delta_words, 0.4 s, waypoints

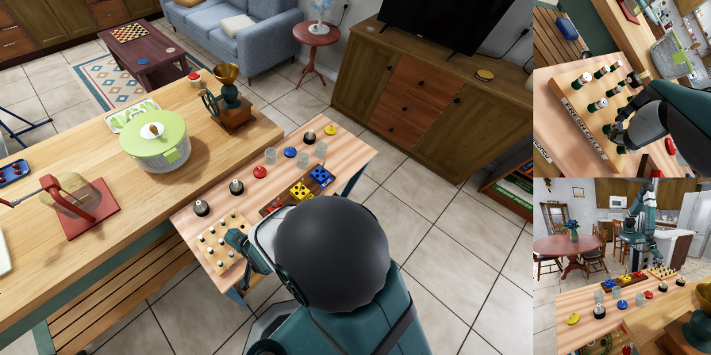R -86 753 224, 10 98 17, -80 -3 60, 5, tips 15 32 124, 16 61 126, 7 44 74. Base. Head 50 57. Camera 805, 0 84 54, 100 0 0

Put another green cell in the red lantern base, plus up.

R right 0 tipaway 0 close 5t500505498i501493498m500500499 B500500500
